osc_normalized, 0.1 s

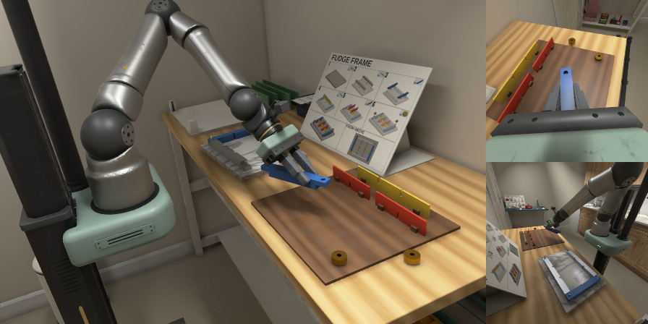R 427 -214 105, 31 -68 -67, -92 -40 -2, 24. Camera 32 -884 513, 31 85 -42, 91 -39 -12

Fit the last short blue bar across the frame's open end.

[0.075, 0.120, 0.005, 0.000, -0.005, 0.141, 1.00]
